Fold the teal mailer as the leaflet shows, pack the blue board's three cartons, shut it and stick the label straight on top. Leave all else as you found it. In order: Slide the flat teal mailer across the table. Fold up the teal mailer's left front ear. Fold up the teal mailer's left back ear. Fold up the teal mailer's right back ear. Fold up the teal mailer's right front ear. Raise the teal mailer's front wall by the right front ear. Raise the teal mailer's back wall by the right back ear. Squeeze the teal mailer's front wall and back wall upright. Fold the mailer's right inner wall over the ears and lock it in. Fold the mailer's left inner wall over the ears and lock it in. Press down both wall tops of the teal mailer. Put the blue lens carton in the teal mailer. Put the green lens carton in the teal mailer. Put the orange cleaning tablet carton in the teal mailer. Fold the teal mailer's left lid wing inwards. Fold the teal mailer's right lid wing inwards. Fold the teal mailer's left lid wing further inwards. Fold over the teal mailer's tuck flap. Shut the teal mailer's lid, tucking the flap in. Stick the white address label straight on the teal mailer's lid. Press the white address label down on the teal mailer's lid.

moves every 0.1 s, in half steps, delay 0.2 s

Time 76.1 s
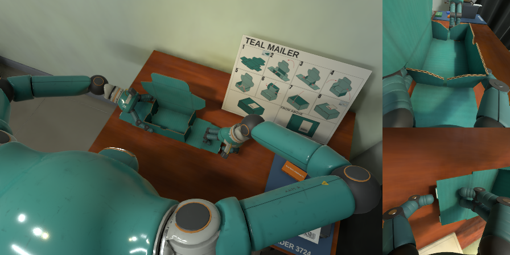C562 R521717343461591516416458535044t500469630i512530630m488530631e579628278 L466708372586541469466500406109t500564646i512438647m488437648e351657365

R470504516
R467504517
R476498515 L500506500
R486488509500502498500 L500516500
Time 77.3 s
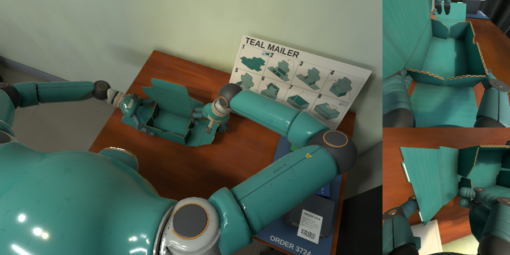C562 R510704361476597510411474538044t500469630i512530630m488530631e568623303 L466716372586541469466500406109t500564646i512438647m488437647e353663363

R456482514497500495500
R451486501501500504500t500501499
R442490485505500513500e495498505
R436496473508500518500 L500504500
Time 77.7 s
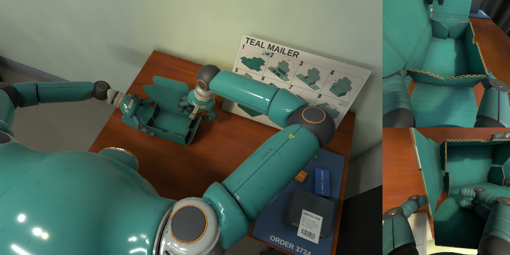C562 R500698366483598507409482538044t500469630i512530630m488530631e562622311 L466716372586542470466500406109t500564646i512438647m488437647e353663363

R444504475507500516500
R456514488504500509500
R465518502
R473524508
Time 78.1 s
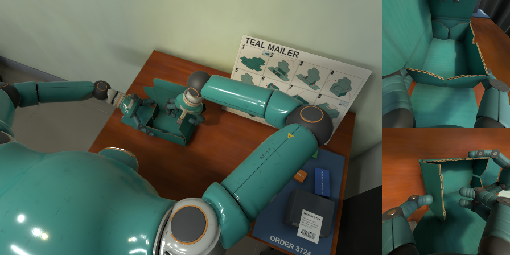C562 R488698361473596511412471537045t500468629i512530630m488530631e562623311 L466716372585542469466500406109t500564646i512438647m488437647e353663363

R480530508t500502500
R486532507500500502500
R491526504t500502501
R497514503
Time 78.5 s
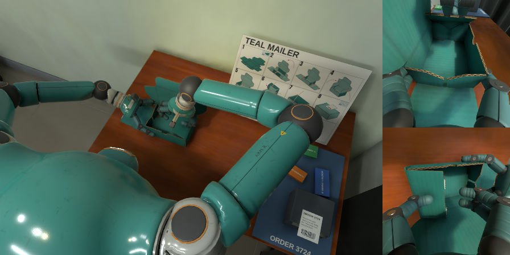C562 R483703362472595512412470537044t500469629i512530630m488530631e558627315 L466716372585543469466500406109t500564646i512438647m488437647e353662364

R502496500
R506476499t500501501
R520462492501500502500
R540460485505500505500
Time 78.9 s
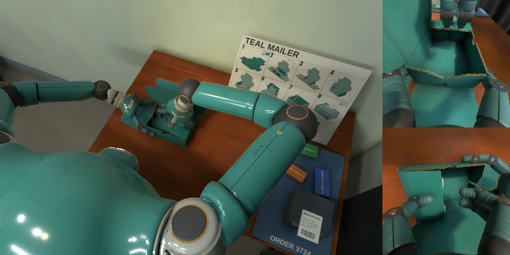C562 R482703362472595511412469537043t500470629i512530630m488530631e559627315 L466716372585543469466500406109t500564646i512438647m488437647e353662364

R559472477507500506500t500499500
R574486472510500502500e550478427
R583494470513498497500e547478421
R585500470515498495500t500499500e542482415
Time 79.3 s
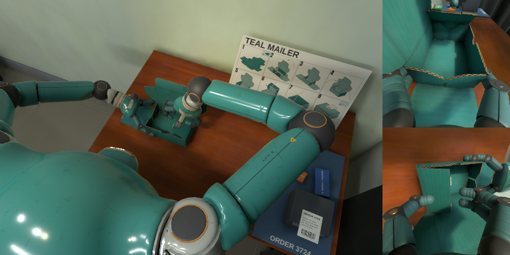C562 R492696359469594515413465536043t500470630i512530630m488530631e568622302 L466716372585543469466500406109t500564646i512438647m488437647e353662364

R585502468515500497500
R585502470513500497500
R576502474513500495500
R560502479511500496500
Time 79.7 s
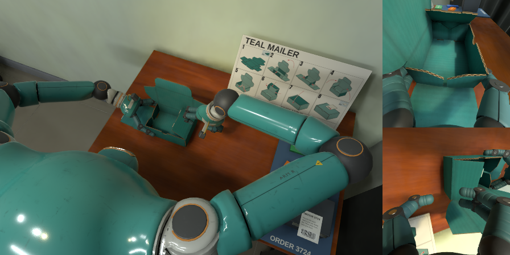C562 R510696353471592526412464532044t500469630i512530630m488530631e577619284 L466716372585543469466500406109t500564646i512438647m488437647e353662363

R540502485507500497500
R520500492
hold
R500500502
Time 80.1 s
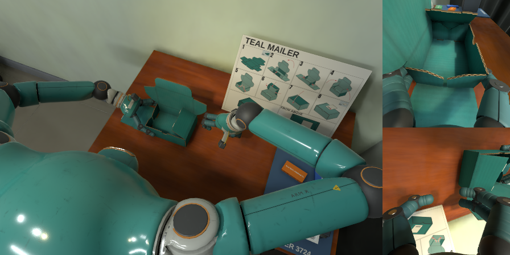C562 R522696349473591532412463529044t500469630i512530630m488530631e579617274 L466716372585543469466500406109t500564646i512438647m488437647e353662363

hold
hold
R483510512508498502500t500504500i500496500m500496500
R463522526516496502500t500504499i500498500m500497499
R445532534520496503500t500503500i500497500m500497500
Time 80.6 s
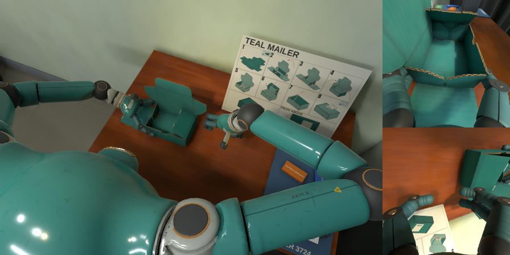C562 R521697350472590534411463528043t500469630i512529630m488529631e579618275 L466716372585543469466500406109t500564646i512438647m488437647e353662363

R435534540521496505500t500503499i500498500m500498500 Lm500519503
R433530540517496506500t500507497i500494498m500494498e486548550
R440524536509498504500t500500499i500499500m500499500
R448522531t500498501
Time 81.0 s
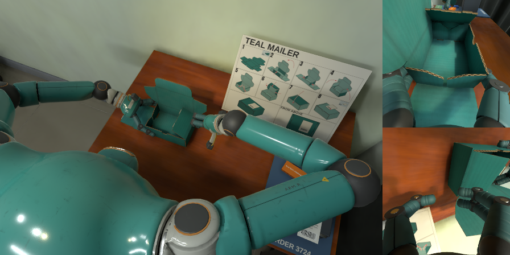C562 R507704358468584545412456519034t500474628i512525630m488525630e577628284 L466716372585543469466500406109t500564646i512438647m488437647e353662363

R455524527499502498500
R464524521498504491500
R473526518499504485500i500504503
R484530515501506480500i500506504
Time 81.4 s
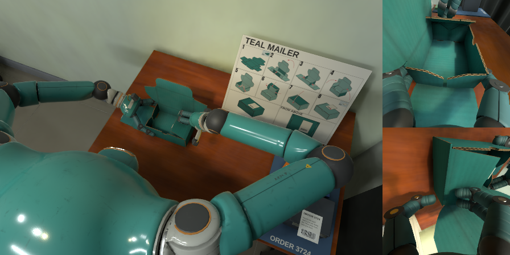C562 R497708364470584546412458520034t500473629i512522627m488525630e572635294 L466716372585543469466500406109t500564646i512438647m488437647e353662364

R493532511501508478500i500506505
R498530508503508478500t500501500i500504504
R501528506504506481500t500502500i500502503
R501518504503504488500t500503500i500500502
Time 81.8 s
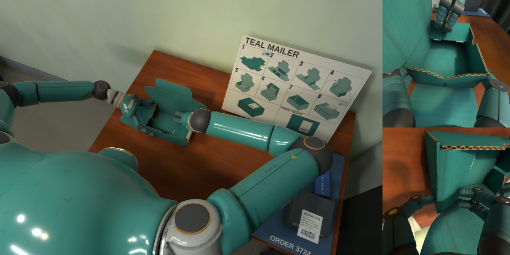C562 R496713366485586548408470524039t500471629i512529631m488525630e567641302 L466716372585543470466500406110t500564646i512438647m488437647e353662364

Ri500498501
Ri500503501
Rt500506498i500499499m500497499
Rt500509497i500495498m500494498 L500500500500500500500
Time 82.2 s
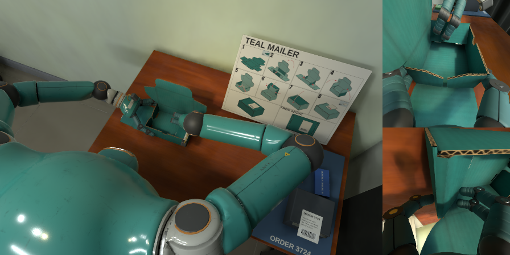C562 R496715367490586550407475525040t500471630i512531633m488525630e565643304 L466716372585543470466500406110t500564646i512438647m488437647e353662364

Rt500511496i500491497m500492498
Ri500491497m500494498
Ri500492497m500496499
R498502500500500498500t500511496i500493496m500494498 Lt500481503i500515503m500516503
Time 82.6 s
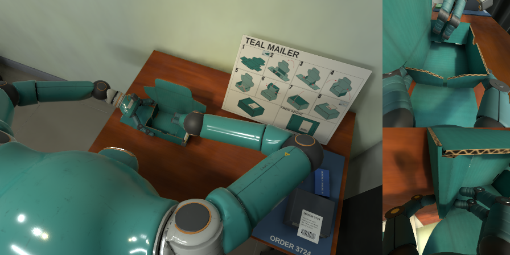C562 R496716367490586549407475526032t500474629i512528631m488520629e565643304 L465716372585544470467500406110t500564646i512438647m488437647e352662364

R498504500502502490500t500516493i500490495m500491497 Lt500492501i500506501m500507501
R500508498502508482500t500516492m500491496 Lt500501500i500499500m500499500
R498508500505510477500t500517492i500491497m500489496 Lt500502500i500498500m500498500
R498508500506512473500i500493498m500490496 Lt500502501i500497501m500497501
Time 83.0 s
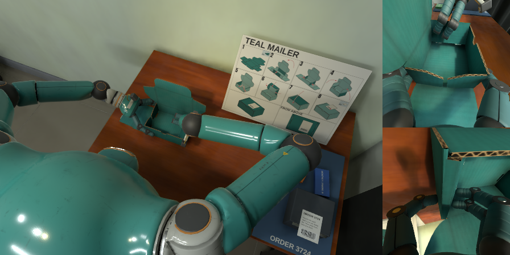C562 R497717367498586551406481528020t500481627i512519627m488515627e563645306 L465716372585544470467500406112t500566645i512437647m488436647e352662363

R500508500506512473500t500512496i500494499m500491497 Lt500502501i500498501m500497501
R502508500506512475500t500511497i500495500m500491498
R500508498505508487500t500511497i500495500m500491498
R500506498504502499500t500511496i500495499m500489496 Lt500497501i500503501
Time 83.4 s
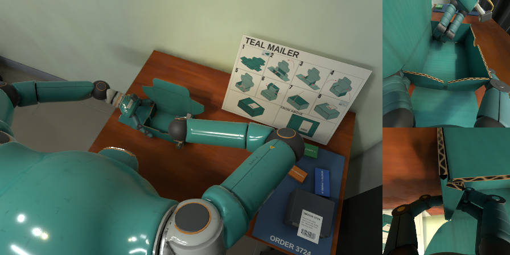C562 R498718367519582555407497536006t500488626i512512626m488511626e556649312 L465716372585543470467500406125t500572645i512430646m488430647e352662363

R503506497504500507500t500512495i500495499m500487495 L506500499t500496502
R505506497506500512500t500513494i500494498m500486494 Li500504502m500503501
R505504497507502512500i500494497m500485493 Lt500495502i500504502
R505504497507502512500i500493496 Li500505502m500504501
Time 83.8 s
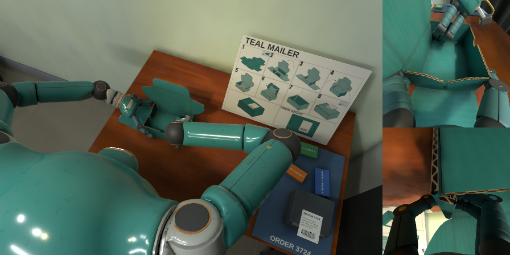C562 R498717367517580558407493537005t500489627i512511627m488511629e557650310 L465716372585543470466500406124t500571645i512431646m488430647e353662363

R505504497506500512500t500513493m500484491 Lt500497501i500504501m500501500
R505504497504500509500 Lt500494502i500506502m500502501
R505504497503502507500 Lt500491502i500508502m500505501
R502504499
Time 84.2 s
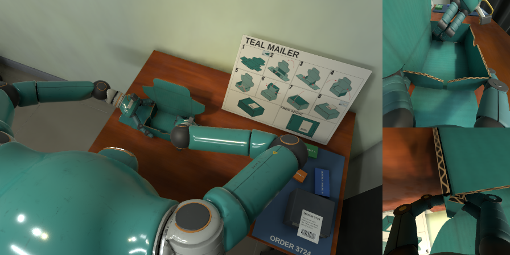C562 R499717367511578562408485536005t500489628i512511627m488512630e560651306 L465716372585543470466500406123t500571646i512431646m488430647e353662363

Lt500493502i500507502
Lt500497502i500504502m500501501
Rt500512494i500492495m500482489 Lt500499501i500503501
Lt500499501i500502501m500499500
Rt500512495m500485491
R502506500506504493500t500508497i500495496m500487493 Lt500498501
R501510502512508484500t500506499i500497497m500489494 Lt500497501m500502501
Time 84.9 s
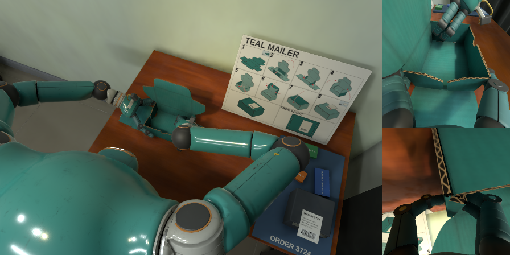C562 R499717367511578562409483537005t500489628i512511627m488512630e561651306 L466716372585543470466500406124t500571646i512430646m488430647e353662364

R501514502516512477500t500504500i500498498m500490495e464532524 Lt500496501i500504501
R501516502516514473500t500503500i500499499m500491495 Lt500495501i500505501m500503501
R503514503516514473500i500501500m500493496 Lt500495502i500506502m500504501
R503514503516512477500t500503499 Li500505502
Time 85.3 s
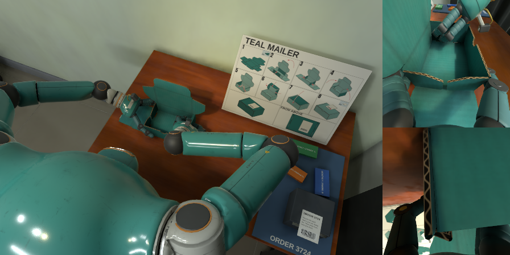C562 R499718367527567569410493542005t500488630i512510626m488511630e553657311 L466716372585543470466500406123t500570646i512431646m488430647e353662363

R504512501510508484500t500503499i500504503m500494497 Li500504502m500502501
Rt500503499 Lt500497501i500503502
R504510499
Lt500496501i500506502m500504501
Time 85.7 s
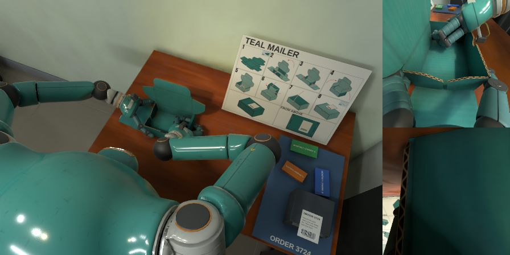C562 R499718368538559571412500547008t500487630i512513628m488510629e547661313 L465716372585543470467500406123t500570646i512430646m488430647e353662363

Lt500494502i500509503m500505502
R504516499505500497500 Lt500493502i500509502
R502522499507500496500 Lt500494502i500507502m500504501
Rt500505497m500497500
R505522497 Lt500495502i500505502
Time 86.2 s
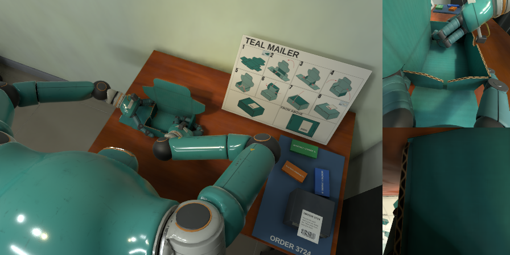C562 R499718368539558572412499548008t500487630i512514629m488510629e547662313 L465716372585543470467500406121t500569646i512432647m488431648e353662363

R505522497 Lt500496502i500504502m500502501
R505522497507500496500 Lt500497501i500503501m500501501
Lt500497501
Lt500496501i500505501m500503501
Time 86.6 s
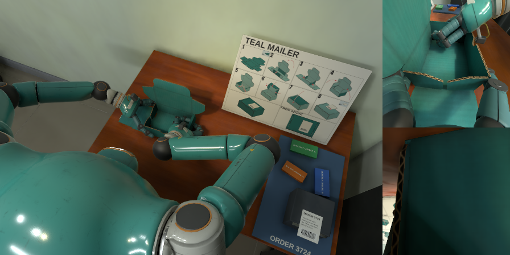C562 R499718368538559571412499548008t500487630i512514629m488510630e547662313 L465716372585543470467500406123t500570646i512430646m488430647e353662363

R505524497 Li500505502m500504501
R505530497512498493500
Lt500497501m500503501
Lm500502501
hold
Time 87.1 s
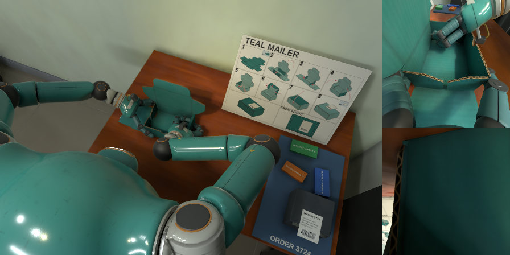C562 R499719368537559572412498548009t500486630i512514629m488510630e548662313 L465716372585543470467500406123t500570646i512430646m488431647e353662363

hold
R505520497508502494500 L501500502t500498501i500503501m500501501
R506510499503504495500 L501500502498502500500t500499500i500501500m500501500
R505498503501504496500 Lt500501500i500499500m500499500
R503490503499504498500 Lt500502500i500497500m500498500
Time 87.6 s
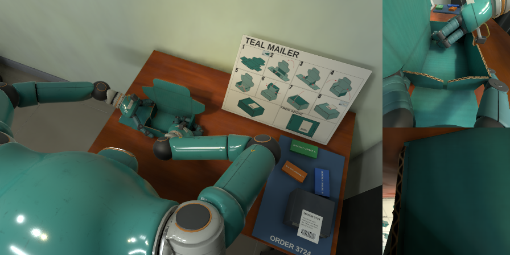C562 R499719368538561570413499549009t500486630i512514629m488510630e548662313 L465716372585543470467500406124t500571645i512430646m488429647e353662363

R503488503 L500500500t500504500i500496500m500496499
Lt500505499i500495499m500496498
R500504500505500497500 Lt500504499i500497500m500496498
R500512500505500497500
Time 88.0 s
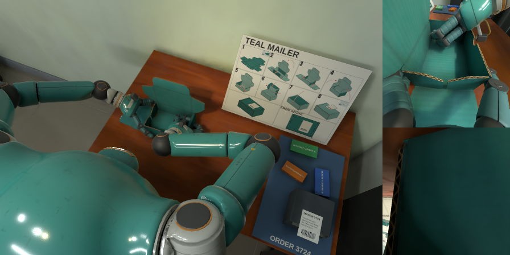C562 R500717368539562568413500550009t500487630i512514629m488511630e547661314 L465716372585542470466500406126t500575645i512424645m488426646e353662363

R500514500507500497500 Lt500501500i500501501m500499500
R498512500507500497500e493506503 Li500503502m500501501
R499510498 Lt500499501i500505502
Rm500496498 Lt500497502
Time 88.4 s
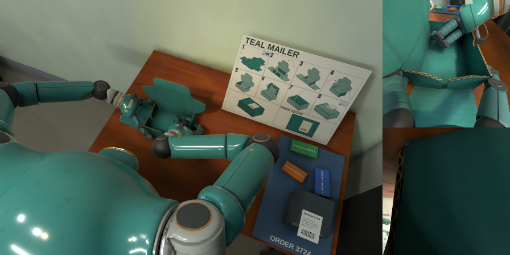C562 R500719369540558570413500550009t500487630i512514629m488511630e546662314 L465716372585542469466500406126t500580643i512420644m488423645e353662363

R500508498 Lt500495502i500506503
Lt500494503i500506503
Lt500494503
R501504496 L501502502t500494503i500507503
R499502496 L503502503i500507503
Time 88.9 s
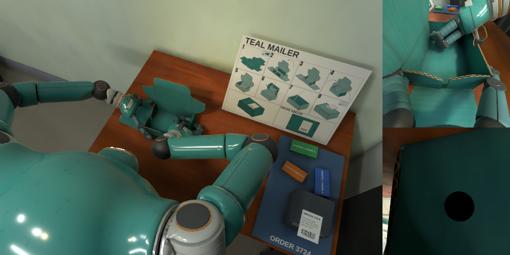C562 R500719369541558570414500550009t500487630i512514629m488511630e546662314 L465716372585542469466499406126t500580643i512421645m488424646e353663363

L503502505t500493503i500508503
L503500507t500493503
Lt500493503
hold
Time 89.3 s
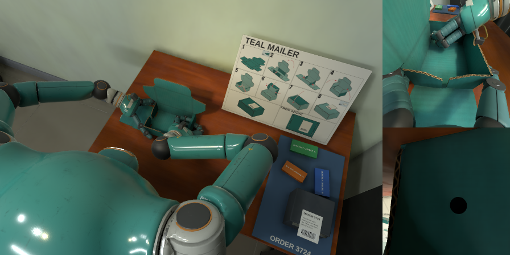C562 R500719368541558570414500551009t500486630i512514629m488510630e546662314 L465716372585542469466499406126t500578644i512424645m488424646e353663363

Lt500494503
hold
Lt500495502i500503501m500502501
R499508498504498499500 Lt500491503i500505502m500507502
R499512498 Lt500485506i500510504m500512504
R497516497505496497500 Lt500482506i500514505m500513504
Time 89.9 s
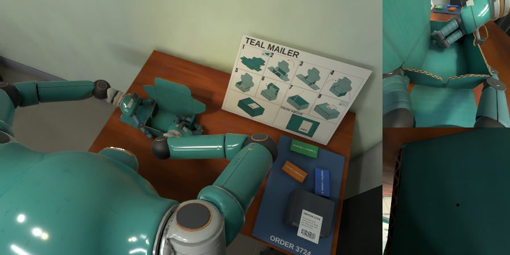C562 R500719369542557570414500551009t500486630i512514629m488510630e546662314 L465716373585542469466499406126t500577644i512424645m488425646e353663363

R497520495507496497500 L503502505t500485505i500512504m500509503
R497522495 Lt500489504i500508503m500505502
Lt500494502i500505502m500502501
L505500505t500496502i500503502m500501501
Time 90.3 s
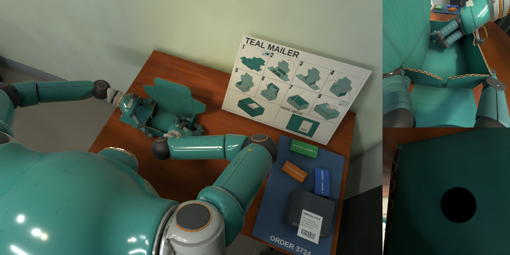C562 R500719369541558570414499551009t500486630i512514629m488509630e546662314 L465716373585542469466499406126t500574646i512426646m488429647e353663363

Lt500497501i500502501m500500501
L503500505t500497502i500502501m500499500
Lt500494503i500505502m500502501
Lt500492503i500506502m500504501
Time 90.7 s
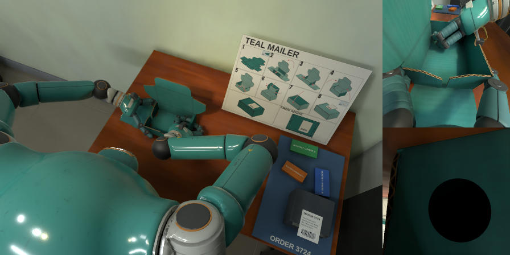C562 R500720369541558570414499551009t500486630i512514628m488509630e546663313 L465717373585542469466500406126t500578644i512424645m488425647e353663363

Rt500507497m500497499 Lt500489505i500507503m500506502
R499510496496492499500t500508496i500499500m500496498 Lt500488505i500508503m500506502
R499508498485486505500 Lt500490504i500506502m500504501
R499504498479482512500 Lt500493503i500504502m500501501
R498500500478478517500m500497499
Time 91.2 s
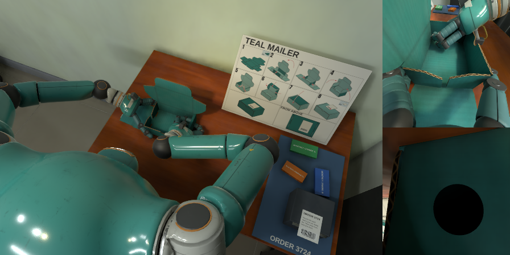C562 R500720369538563568412501548008t500486630i512513628m488509629e548661313 L465716373585542469466499406126t500574646i512427646m488429647e353663363

R498498500485474521500 Lt500499500i500500501
R498498501492474525500 Lt500501500m500500499
R498498500498474528500e551466458 Li500501500
R498500500501476531500
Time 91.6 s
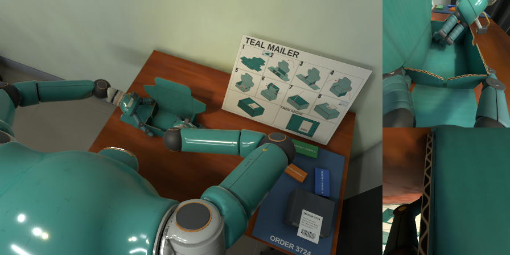C562 R499720369517575564406493533007t500487630i512513628m488509630e557653309 L465716374585542469466499406126t500574646i512425646m488427647e353663364

R496500499503478530500 Lt500498501i500502501m500500501
R497500497504480526500m500495497 Li500502501m500500501
R497500497503488515500 Lt500498501i500502501
R496502499m500493496 Lt500495502i500505502m500504501
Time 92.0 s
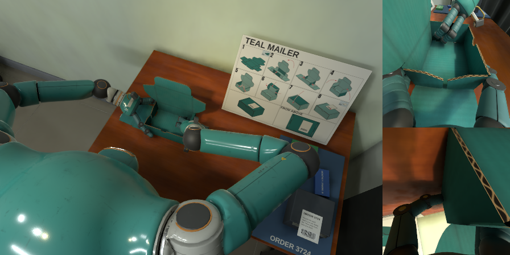C562 R499719369492575566405474518008t500487630i512513629m488511631e566648299 L465716373585542469466499406126t500576645i512425646m488427647e353663363

Lt500492503i500507503m500506502
Lt500491503
Lt500493503i500506502m500503501
Lt500496502i500503501m500501501
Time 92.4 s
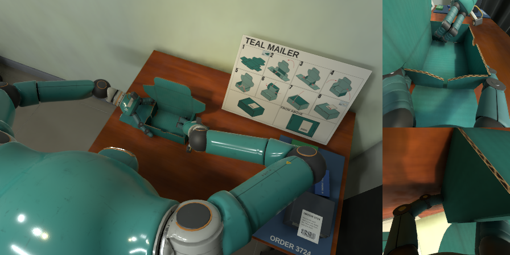C562 R499719368489574566405472516008t500487629i512514629m488511631e567648298 L465716374585542469466499406126t500573646i512427647m488429648e353663363

R496500499502500500500 L504502501t500499500i500501500m500501500
R496500499504500499500 L501502502t500501500i500499500m500499500
R496498499505500497500 Lt500502499i500497499m500498499
R496498499505500497500 Lt500502499
hold
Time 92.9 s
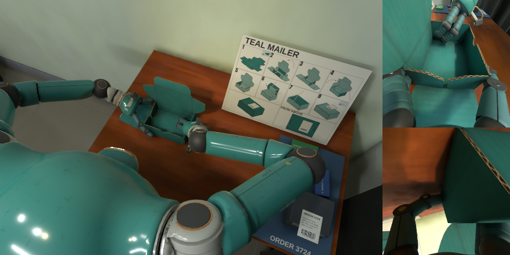C562 R499719368490573568405473515009t500487629i512514629m488511631e567649297 L465716374585542469466499406126t500577644i512425646m488428647e353663363

hold
R500498502500500498500t500506497m500492494
Lt500498501
R498500500
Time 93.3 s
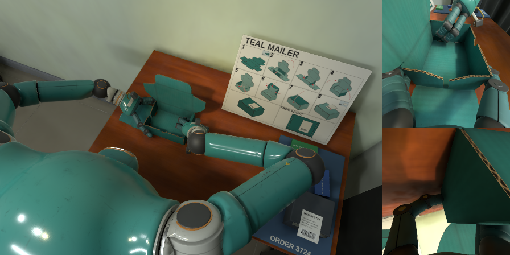C562 R499719368491572569405474515008t500487629i512514629m488511631e567650297 L465716374585542469466500406126t500579643i512422645m488426647e353663363

Lt500499501i500500499m500498499
R498500500504498501500 L500500498t500499500
R498500500506496501500 Lt500499500i500499499
R498502500508498502500 L500502498t500499500
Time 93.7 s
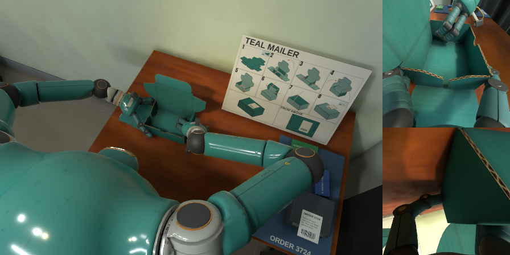C562 R499719369491572569404474514008t500487629i512514629m488511631e567650297 L465716374585542469466500406126t500580643i512422644m488425646e353663363

R498502500508498502500t500504499m500492495
R498504500506498499500i500501500m500493495 Li500501501
R498506500507500497500i500499500m500492495
R498510500509500498500t500505498i500499499
